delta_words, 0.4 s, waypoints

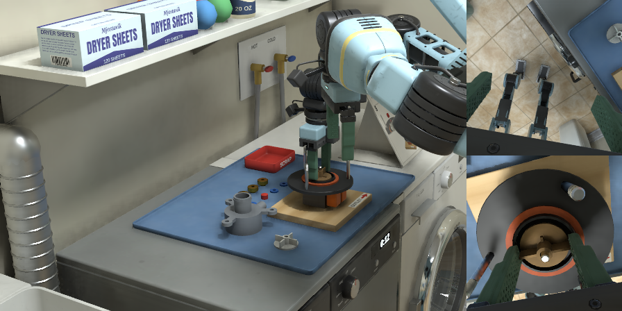R 173 686 1706, 0 100 0, 55 0 83, 53. L 174 488 1344, 0 100 0, -10 0 100, 110. Base. Camera 794, -2 35 94, 100 5 0

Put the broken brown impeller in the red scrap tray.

R up 31 close 10 B500500500
